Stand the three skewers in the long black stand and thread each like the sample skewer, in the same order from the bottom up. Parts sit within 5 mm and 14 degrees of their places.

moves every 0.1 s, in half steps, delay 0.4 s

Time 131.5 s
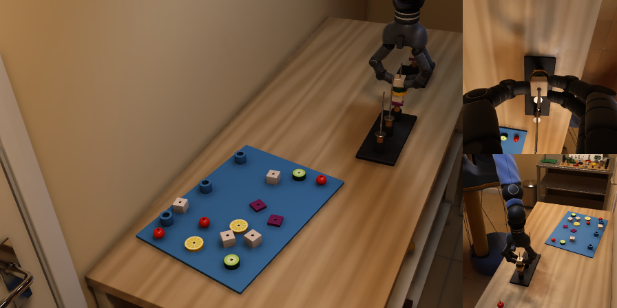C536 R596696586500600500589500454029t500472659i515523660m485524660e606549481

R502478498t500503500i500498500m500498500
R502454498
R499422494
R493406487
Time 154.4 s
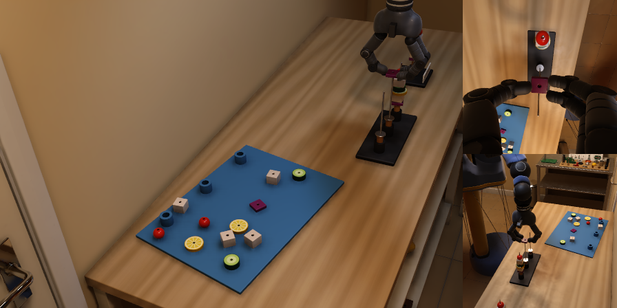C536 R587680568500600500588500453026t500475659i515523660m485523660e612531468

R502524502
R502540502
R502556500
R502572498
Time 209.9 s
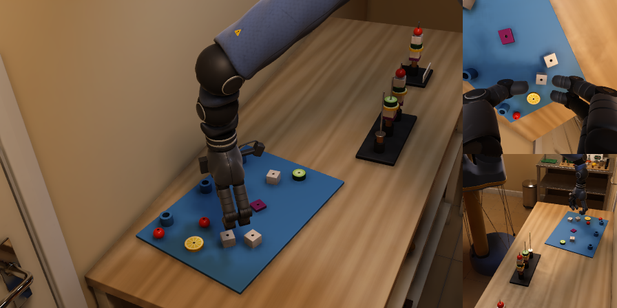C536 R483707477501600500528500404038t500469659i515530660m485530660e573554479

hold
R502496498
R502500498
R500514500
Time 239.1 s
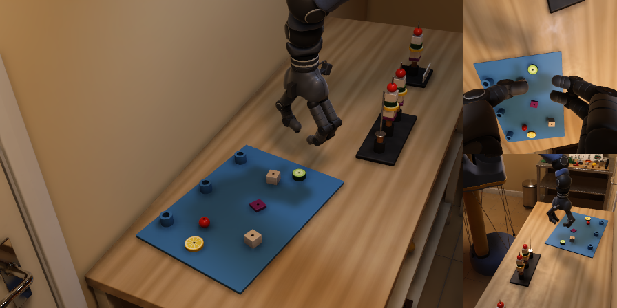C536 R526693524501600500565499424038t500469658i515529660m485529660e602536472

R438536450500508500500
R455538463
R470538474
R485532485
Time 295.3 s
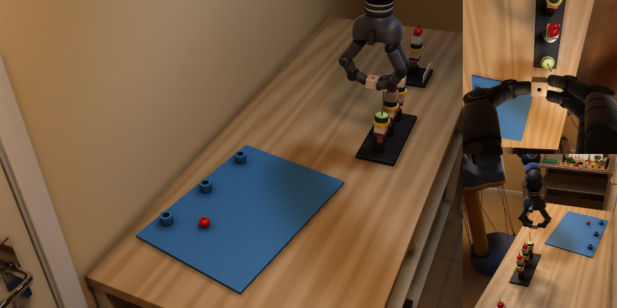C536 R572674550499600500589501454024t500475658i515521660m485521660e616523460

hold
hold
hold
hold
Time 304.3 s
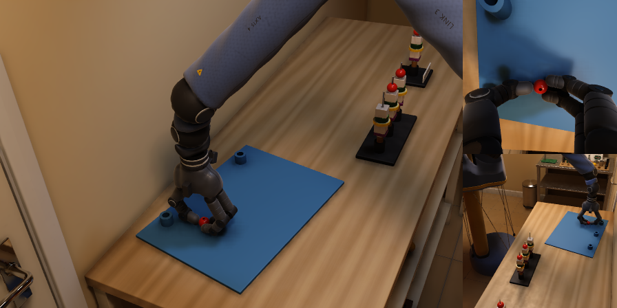C536 R467725490499600501589501454018t500477659i515519660m485514660e548560470

Rm500499500
hold
hold
R502492498
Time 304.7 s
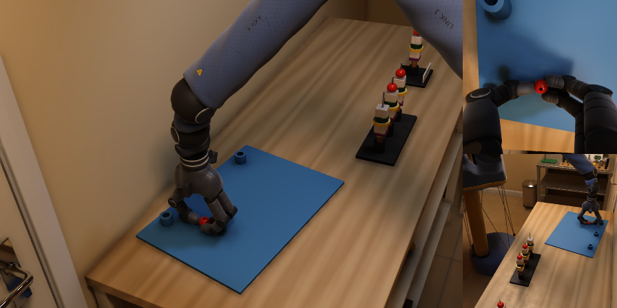C536 R467725490499600501589501454016t500478658i515518660m485514659e548560470

R502488498
R503480497
R504474499
R502464500
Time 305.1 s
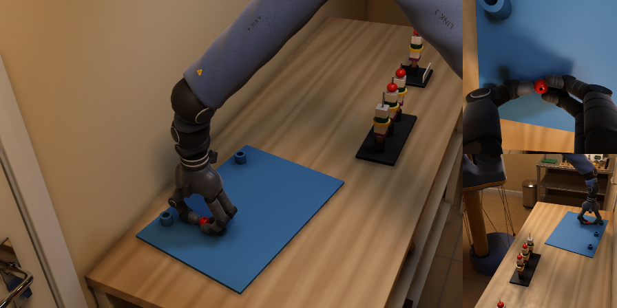C536 R467725490499600501589501454015t500479658i515518660m485514660e548560470

R504456499
R515446505
R530440514e530470496
R557446529e548470504
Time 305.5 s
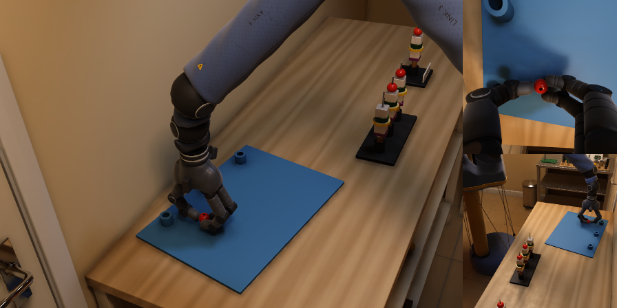C536 R467722490499600501589501454015t500479658i515518660m485514660e549558470

R583456544e562472511
R597462551e568474512
R597462553e565474509
R595462551500500498500e562476505
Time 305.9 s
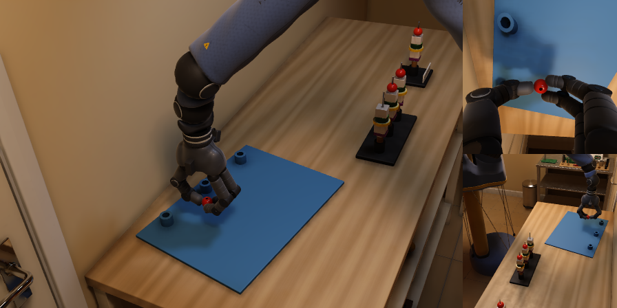C536 R471710492499600501589502454015t500479658i515518660m485514660e555551469

R595462551i500497499m500499500e557476500
R597464551t500502499e554476497
R597462551e552476495
R595460551e550478493
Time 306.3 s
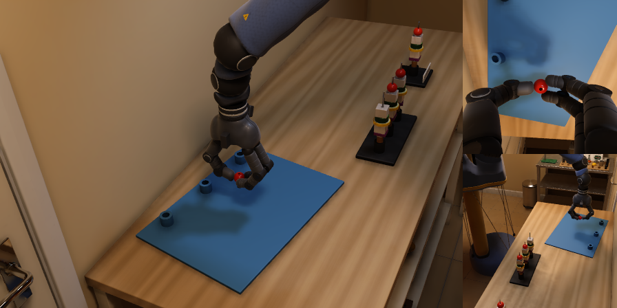C536 R491703503498600501589502454015t500479658i515518660m485514660e571543470

R595462551t500502500e547480492
R597462551e543480491
R597462551500500498500
R597462553
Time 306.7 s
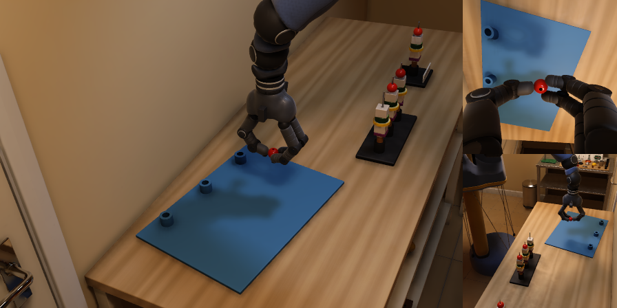C536 R511695514499600500589501454015t500479658i515518660m485514660e586536469

R595464551
R595462551
R595462551
R597462551
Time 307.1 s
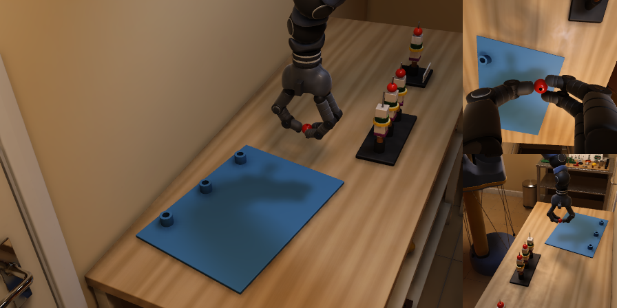C536 R531688526499600500589501454015t500479659i515518660m485514660e598529466

R597462551
R594466549
R590472548
R579484543
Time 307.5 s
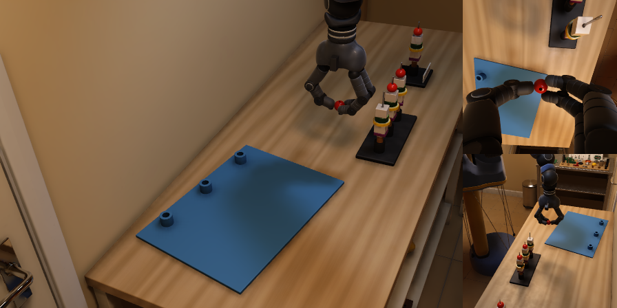C536 R548682536499600500589501454014t500479659i515518660m485514660e608525462

R565496535
R541508520
R520514508
R504510499
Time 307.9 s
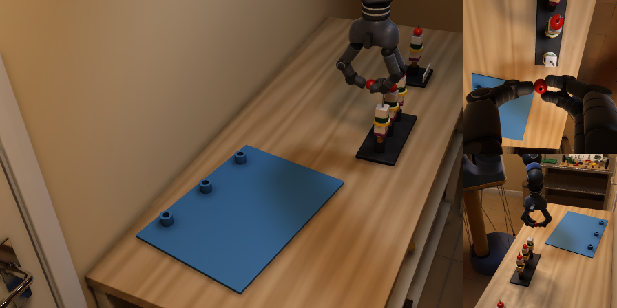C536 R570675548499600500589501454014t500479659i515518660m485514660e615523460

hold
hold
hold
R501502496
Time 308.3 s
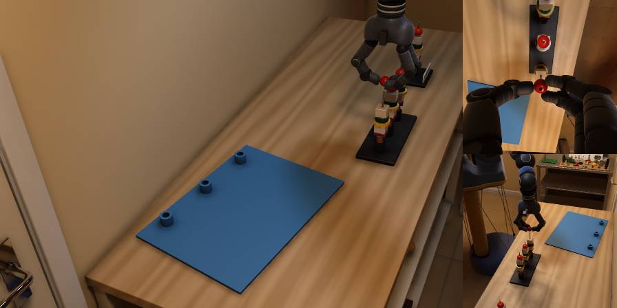C536 R577677552499600500589501454014t500479659i515518660m485514660e618524461

R501508494
R498510492
R498506492
R499506494
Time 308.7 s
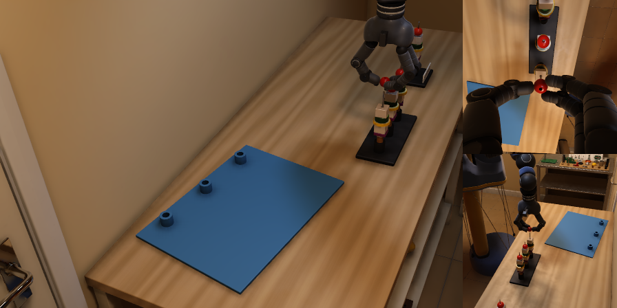C536 R577677552499600500589501454014t500479659i515518660m485514660e618524462

R501506494
R501506494
R501506496
R502510498
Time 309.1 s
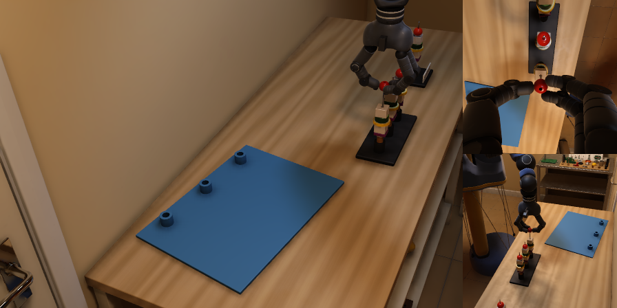C536 R577679551500600500589501454014t500479659i515518660m485514660e618525462

R502516502
R502524502
R502528500
R502528498
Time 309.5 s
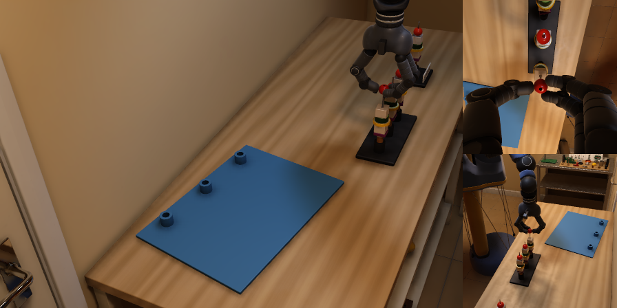C536 R577682550499600500589501454014t500479659i515518660m485514660e618526463

R502522498
R502512498
hold
hold
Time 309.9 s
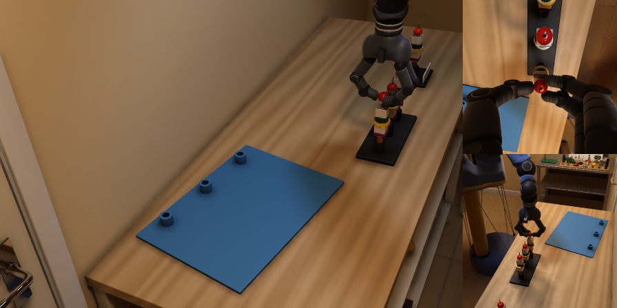C536 R577687551499600500589501454014t500479659i515518660m485514660e617529466

hold
hold
Ri500498499
R502500498t500501500i500499500
Rt500499500i500501500m500501500
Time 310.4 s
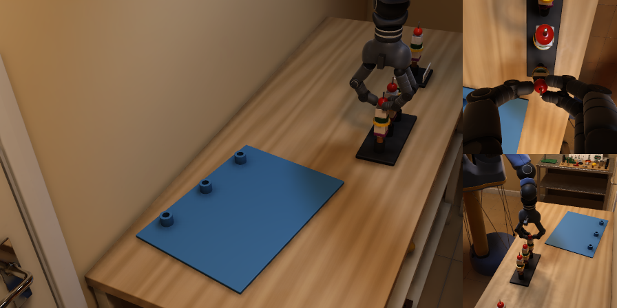C536 R577690551499600500589501454014t500479659i515518660m485514660e617531467

Rt500498500i500502500m500503500
Rt500496500i500504500m500504500
Rt500495500i500505500m500505500
Rt500493500i500507500m500511500
Rt500496500
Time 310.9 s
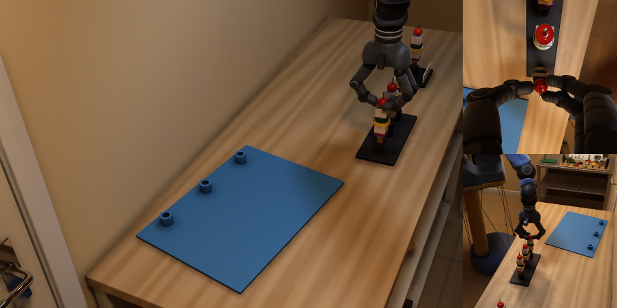C536 R577691551499600500589501454016t500478659i515519660m485514660e617531468

hold
hold
R500478498t500499500i500502500m500503500
R500456498t500492502i500510504m500510504
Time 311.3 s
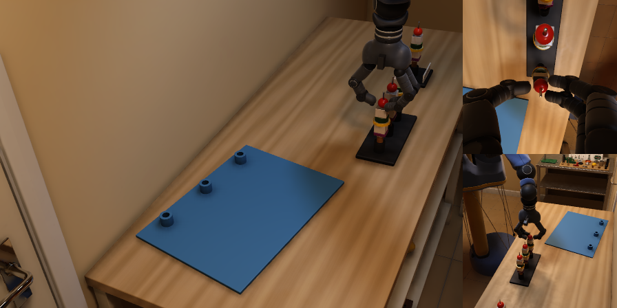C536 R577690551499600500589501454029t500472659i515525660m485522660e617531468

R497426495t500488509i500518516m500518516
R489408488t500485515
R463412471
R435430455i500503503m500503503
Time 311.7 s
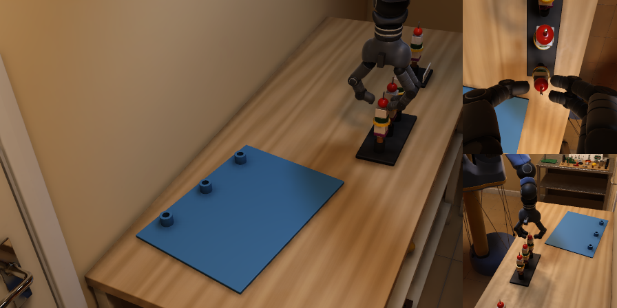C536 R577688551499600500589501454035t500471659i515527660m485528660e617530467

R421448445t500497503
R419454446t500499500m500500501
R435466453
R456474466
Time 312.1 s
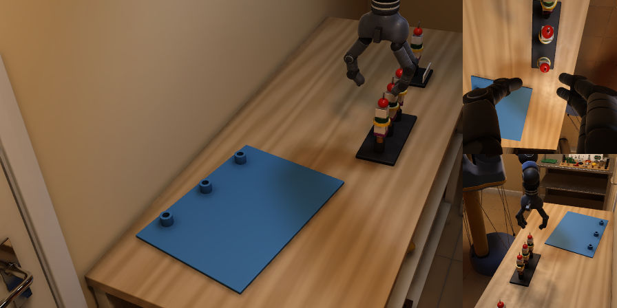C536 R571671547499600501589501454068t500455674i515545676m485545676e617521458

R478486482498500500500
hold
hold
hold
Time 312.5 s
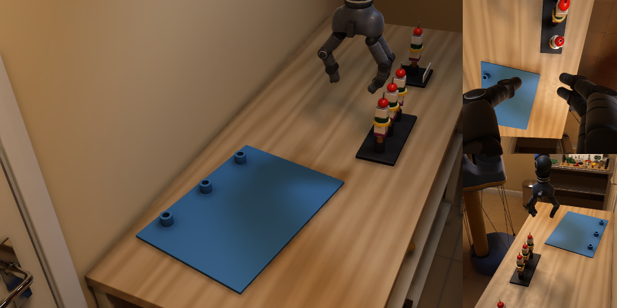C536 R556663537500600501589500453070t500453675i515546677m485546677e613515452

hold
hold
hold
hold
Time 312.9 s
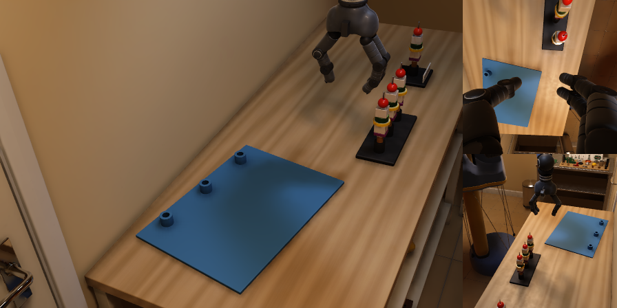C536 R554662536500600500589500454070t500454675i515546677m485545677e611515451

hold
hold
hold
hold
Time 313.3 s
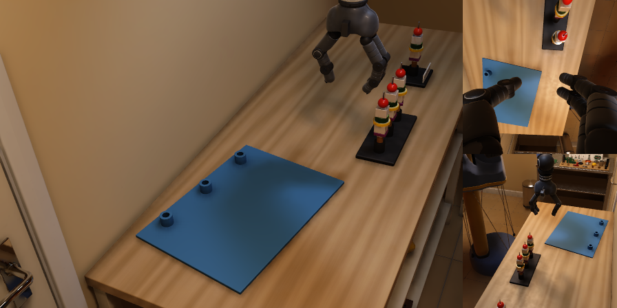C536 R554662535500600500589500454070t500454675i515546677m485545677e611515451

hold
hold
hold
hold
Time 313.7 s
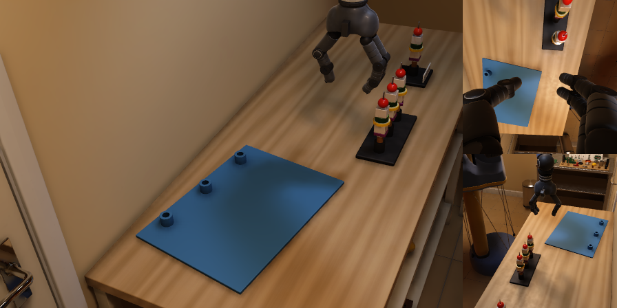C536 R554662535500600500589500454070t500454675i515546677m485545677e611515451

done
